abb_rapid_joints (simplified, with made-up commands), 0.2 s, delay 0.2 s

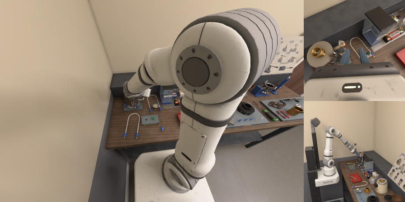R joints -32 5 132 -72 39 -65, 501 121 190, 64 -30 -70, -43 -90 0, 30. Torso joints 467. Camera 1 140 657, 66 -8 -75, -12 -99 0
MoveAbsJ [-32.3,5.0,132.0,-71.5,39.2,-65.1], v10, fine, tool0;
g_MoveTo 29.7;
Set_torso [467.1];

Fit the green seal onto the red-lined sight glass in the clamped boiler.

MoveAbsJ [-38.6,9.2,140.3,-68.1,48.9,-42.5], v300, fine, tool0;
g_MoveTo 32.7;
